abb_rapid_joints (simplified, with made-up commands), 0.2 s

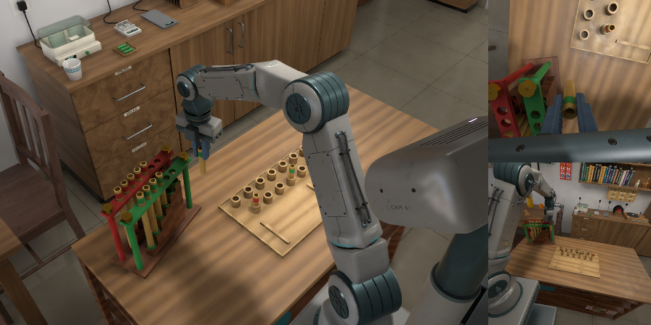R joints 23 31 22 86 -12 65 -104, 607 -82 277, 0 0 -100, -97 -25 0, 16. Torso joints 596. Base. Camera -96 516 1119, 49 -53 -69, -74 -68 0
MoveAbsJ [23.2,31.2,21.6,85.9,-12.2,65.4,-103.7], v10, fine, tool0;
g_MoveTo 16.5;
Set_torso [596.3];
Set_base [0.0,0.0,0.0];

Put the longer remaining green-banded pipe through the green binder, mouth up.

MoveAbsJ [18.4,32.6,22.1,78.9,-12.4,71.1,-99.7], v300, fine, tool0;
g_MoveTo 10.6;
